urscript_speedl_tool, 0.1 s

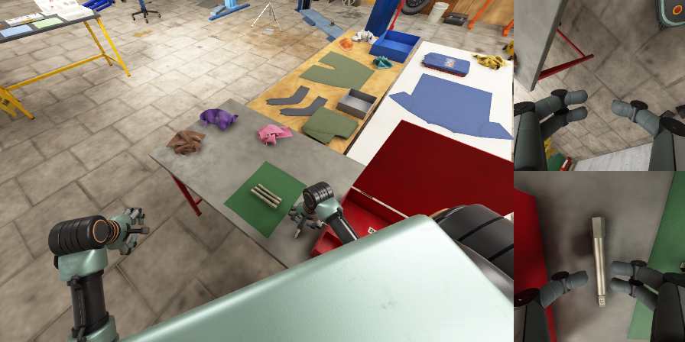R 190 758 282, 0 100 0, -85 0 52, 25, tips 0 -22 130, 12 21 131, -12 20 131. L -384 605 200, -13 93 35, -2 35 -94, 27, tips 0 23 130, 12 -22 131, -12 -22 131. Base. Head -20 54. Camera 1648, 0 81 58, 100 0 0

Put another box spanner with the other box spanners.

speedl(in_tool([-0.001, -0.004, 0.045, 0.00, 0.00, 0.00]), a=5) # right
rq_move(203) # right
set_thumb([0.000, 0.000, 0.000]) # right
set_index([0.000, 0.000, 0.000]) # right
set_middle([0.000, 0.000, 0.000]) # right
speedl(in_tool([0.000, 0.000, 0.000, 0.00, 0.00, 0.00]), a=5) # left
rq_move(199) # left
set_thumb([0.000, 0.000, 0.000]) # left
set_index([0.000, 0.000, 0.000]) # left
set_middle([0.000, 0.000, 0.000]) # left
set_base([0.000, 0.000, 0.00])
set_head([0.00, 0.00])
